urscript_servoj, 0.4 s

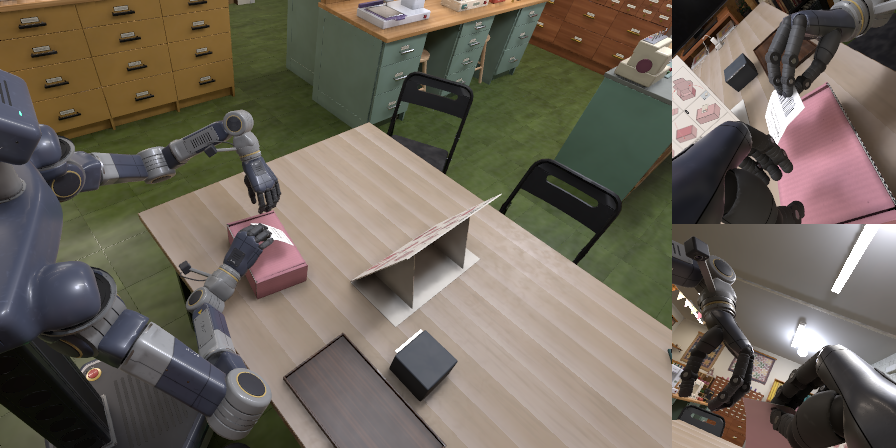R joints 46 66 -127 112 -72 -66 132, 486 -13 183, 80 51 -31, 33 5 94, 0, tips 15 41 123, 21 52 125, 5 53 125, -12 50 121, -27 50 109. L joints 26 65 -44 75 78 -98 -46, 532 102 167, 0 0 -100, -13 99 0, 30, tips 15 -24 124, 21 -70 126, 4 -69 125, -12 -70 122, -28 -72 109. Torso joints 466. Base. Camera 197 -702 992, 43 55 -71, 85 -52 11
servoj([0.8041, 1.1440, -2.2147, 1.9548, -1.2538, -1.1481, 2.2981]) # right
rq_move(255) # right
set_thumb([0.015, 0.041, 0.123]) # right
set_index([0.021, 0.052, 0.125]) # right
set_middle([0.005, 0.053, 0.125]) # right
set_ring([-0.012, 0.050, 0.121]) # right
set_little([-0.027, 0.050, 0.109]) # right
servoj([0.4564, 1.1371, -0.7749, 1.3170, 1.3631, -1.7022, -0.7955]) # left
rq_move(175) # left
set_thumb([0.015, -0.024, 0.124]) # left
set_index([0.021, -0.070, 0.126]) # left
set_middle([0.004, -0.069, 0.125]) # left
set_ring([-0.012, -0.070, 0.122]) # left
set_little([-0.028, -0.072, 0.109]) # left
set_torso([0.466])
set_base([0.000, 0.000, 0.0000])

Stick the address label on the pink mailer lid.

servoj([0.7700, 1.1559, -2.2100, 1.9275, -1.2846, -1.1206, 2.3552]) # right
set_thumb([0.017, 0.051, 0.119]) # right
set_index([0.020, 0.044, 0.122]) # right
set_middle([0.005, 0.051, 0.123]) # right
rq_move(177) # left
set_thumb([0.015, -0.025, 0.124]) # left
set_index([0.021, -0.069, 0.126]) # left
set_ring([-0.012, -0.069, 0.122]) # left
